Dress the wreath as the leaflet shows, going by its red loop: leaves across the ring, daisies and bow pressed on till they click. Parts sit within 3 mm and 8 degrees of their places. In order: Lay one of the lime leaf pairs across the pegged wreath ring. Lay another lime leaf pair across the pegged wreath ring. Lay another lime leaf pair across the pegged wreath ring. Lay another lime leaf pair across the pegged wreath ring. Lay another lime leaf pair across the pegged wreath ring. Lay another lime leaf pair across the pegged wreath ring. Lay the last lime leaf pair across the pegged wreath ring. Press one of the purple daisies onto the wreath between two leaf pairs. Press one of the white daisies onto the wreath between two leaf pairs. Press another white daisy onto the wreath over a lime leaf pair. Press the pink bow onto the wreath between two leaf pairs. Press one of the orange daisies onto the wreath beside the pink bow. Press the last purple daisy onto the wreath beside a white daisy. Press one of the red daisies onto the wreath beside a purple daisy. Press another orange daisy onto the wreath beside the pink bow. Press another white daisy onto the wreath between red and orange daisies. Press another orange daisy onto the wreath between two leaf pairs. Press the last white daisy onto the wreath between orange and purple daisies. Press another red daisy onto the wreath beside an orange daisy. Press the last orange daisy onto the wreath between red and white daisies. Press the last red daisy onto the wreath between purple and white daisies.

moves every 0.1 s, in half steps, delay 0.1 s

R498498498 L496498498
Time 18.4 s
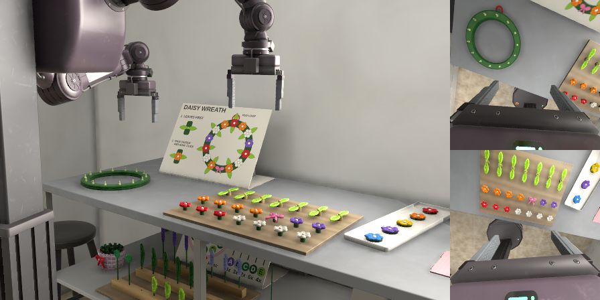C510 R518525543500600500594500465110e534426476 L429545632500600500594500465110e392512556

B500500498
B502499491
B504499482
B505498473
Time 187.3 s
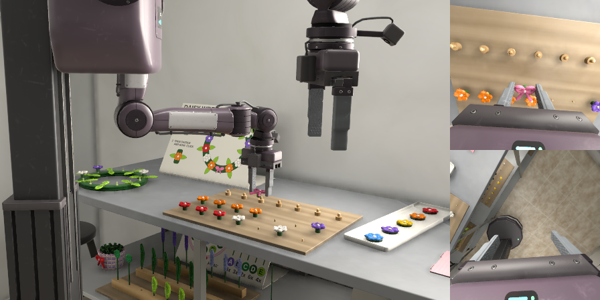C510 R537525421500600500509500400110e484426378 L525591583500600500580500440043e441533550

L443498592502498500500
L439498590
L435500588500498500500
L431500584
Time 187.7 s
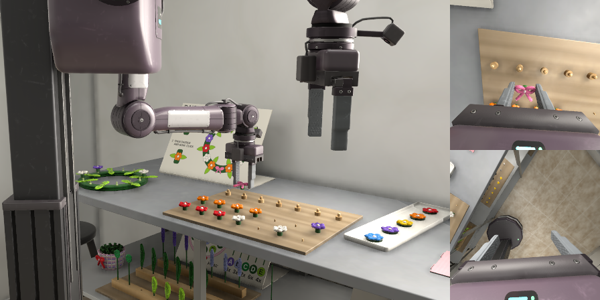C510 R537525421500600500509500400110e484426378 L513591604500600500581500441043e441533548

L428500580500498500500
L422500576
L418498572502498500500
L414498567
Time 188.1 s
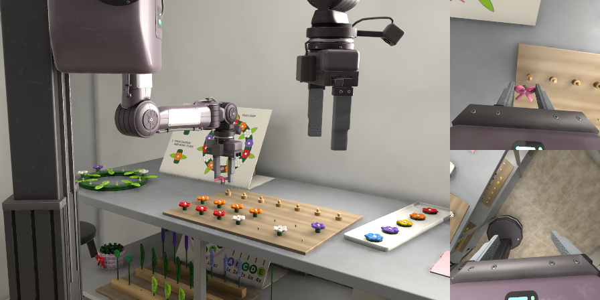C510 R537525421500600500509500400110e484426378 L497591622501600499581499442043e444533549

L410500561500498502500
L408500555500498502500
L404498549
L403498543502498500500
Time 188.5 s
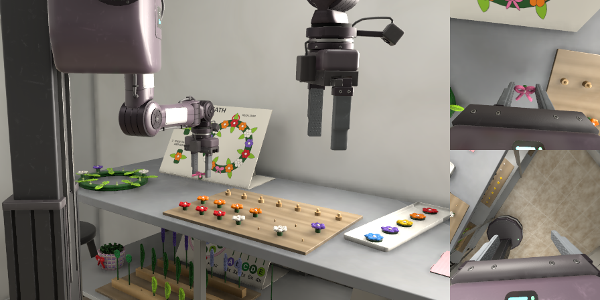C510 R537525421500600500509500400110e484426378 L476591637500600499582500443043e445533552

L399498537
L395500531500498500500
L393500525
L393500519500498500500
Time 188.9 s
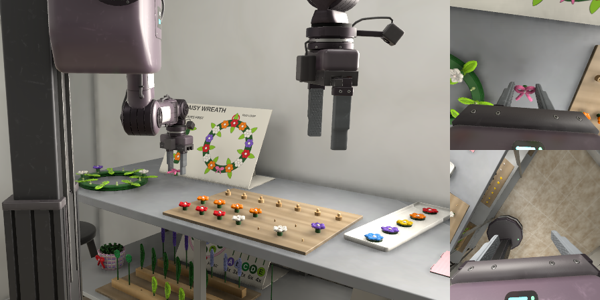C510 R537525421500600500509500400110e484426378 L453591645501600500583499444043e445533556

L393498515
L394498509500498502500
L392498503
L390500499500498500500
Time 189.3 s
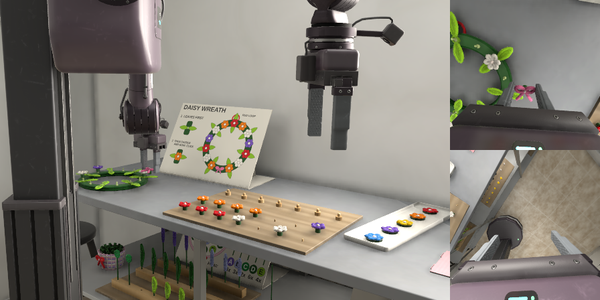C510 R537525421500600500509500400110e484426378 L433591648501600500583499445043e444532559

L390500495500496500500
L394500491
L402500489e467494521
L412498487
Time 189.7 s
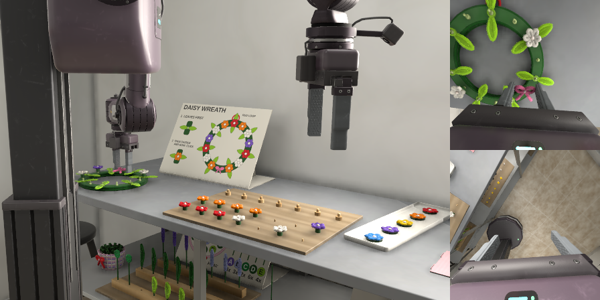C510 R537525421500600500509500400110e484426378 L407591647501600500584499446043e438531565

L424498488502498500500
L438500490
L452500491
L464498491
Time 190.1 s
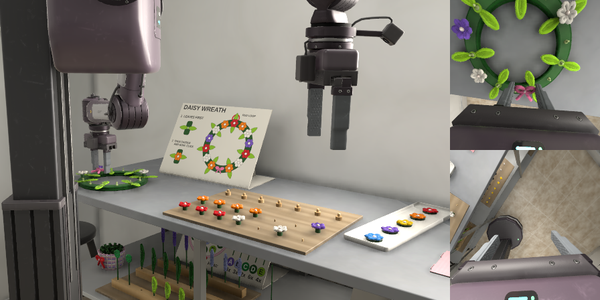C510 R537525421500600500509500400110e484426378 L392591644501600500585500447043e433530567

L476498495
L484500498
L492500498
hold
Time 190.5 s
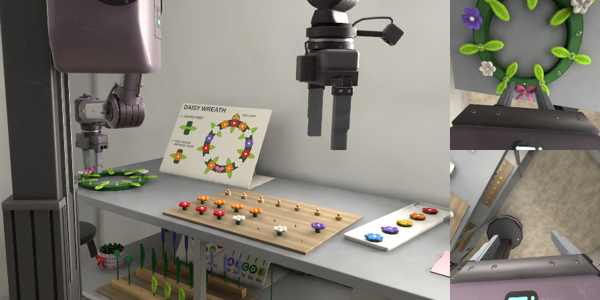C510 R537525421500600500509500400110e484426378 L387591643500600500585500447043e432530568

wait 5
L498500498
hold
hold
hold
L496506496
